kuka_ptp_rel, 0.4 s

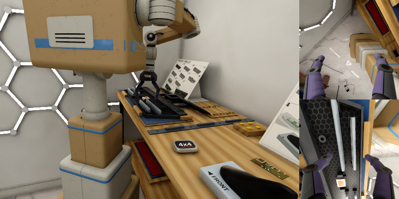R joints 88 18 -112 129 -71 -16 77, 235 -161 77, -1 3 -100, -53 85 3, 85, tips 0 -52 147, 0 50 147. L joints 112 39 -115 142 -70 2 -81, 255 258 171, 0 0 -100, 0 -100 0, 126, tips 0 75 146, 0 -74 147. Torso joints 613. Base. Camera -627 -462 328, 91 30 -27, 32 -95 3

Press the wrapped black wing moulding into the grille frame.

R: PTP_REL {A1 2.56, A2 7.25, A3 1.11, A4 -16.19, A5 1.61, A6 8.53, A7 5.65}
R: GRIP(125.6)
R: SET_thumb({thumb_x 0.0, thumb_y -9.4, thumb_z -0.2})
R: SET_index({index_x 0.0, index_y 8.7, index_z 0.3})
L: PTP_REL {A1 0.08, A2 0.06, A3 0.01, A4 0.09, A5 -0.01, A6 0.05, A7 0.03}
